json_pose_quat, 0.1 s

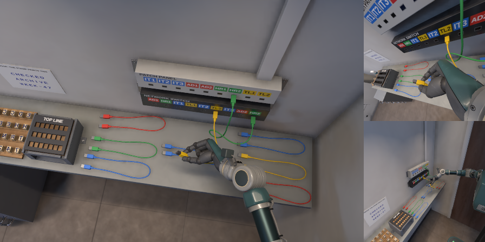R 558 -172 1040, -17 88 -45, 95 2 -30, 2, tips 15 34 124, 16 56 125, 7 45 63, -10 42 56, -22 42 51. Base. Camera 247 -204 2076, 38 6 -93, 16 -99 0
{"arm": {"position": [0.558, -0.172, 1.040], "rotation": [0.454, -0.649, -0.553, -0.259], "gripper": 0.002, "thumb": [0.015, 0.034, 0.124], "index": [0.016, 0.056, 0.125], "middle": [0.007, 0.045, 0.063], "ring": [-0.010, 0.042, 0.056], "little": [-0.022, 0.042, 0.051]}, "base": [0.000, 0.000, 0.000]}

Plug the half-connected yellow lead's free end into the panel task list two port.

{"arm": {"position": [0.551, -0.182, 1.084], "rotation": [0.499, -0.671, -0.485, -0.256], "gripper": 0.000, "thumb": [0.016, 0.044, 0.121], "index": [0.017, 0.046, 0.122], "ring": [-0.010, 0.042, 0.057]}}
